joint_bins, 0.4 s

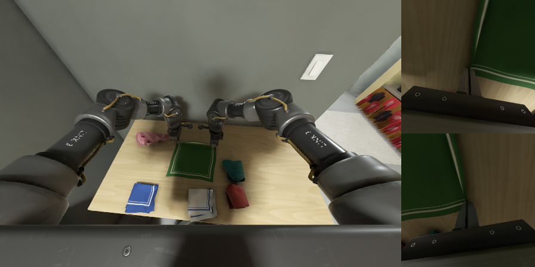R joints 80 0 -121 59 -58 6 71, 577 -80 812, 0 0 -100, 99 -13 0, 2. L joints 80 5 -121 56 -57 9 49, 603 140 812, 0 0 -100, -99 12 0, 2. Torso joints 813. Base. Head 0 52. Camera 127 0 1502, 61 0 -79, 0 -100 0

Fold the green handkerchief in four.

142 147 148 212 108 90 180 14 145 163 146 224 113 84 172 0 128 128 128 128 128 128
